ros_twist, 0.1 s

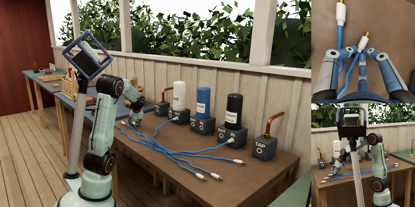R 387 292 17, 23 45 -86, 93 -36 6, 10, tips 0 -25 147, 7 4 148, -6 1 147. Base. Camera -387 -959 607, 58 76 -29, 79 -61 -2

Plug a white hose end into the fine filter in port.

twist: {linear: {x: 0.000, y: 0.000, z: 0.000}, angular: {x: 0.00, y: 0.00, z: 0.00}}
gripper: {position: 0.000}
thumb: {thumb_x: 0.000, thumb_y: 0.014, thumb_z: 0.001}
index: {index_x: 0.000, index_y: 0.000, index_z: 0.000}
middle: {middle_x: 0.000, middle_y: 0.000, middle_z: 0.000}
cmd_vel: {linear: {x: 0.000, y: 0.000}, angular: {z: 0.00}}
